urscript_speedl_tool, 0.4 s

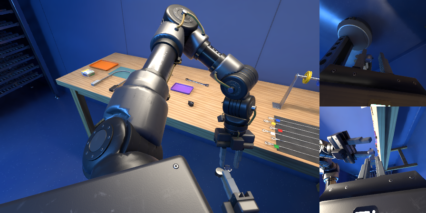R 212 492 275, -9 1 100, 2 100 -1, 17. L 238 487 321, -2 94 -35, 99 -2 -10, 36. Camera 541, 0 60 80, 100 0 0

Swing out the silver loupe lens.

speedl(in_tool([0.000, 0.000, 0.000, 0.00, 0.00, 0.00]), a=5) # right
rq_move(255) # right
speedl(in_tool([-0.034, 0.051, 0.011, 0.00, 0.00, 0.00]), a=5) # left
rq_move(173) # left
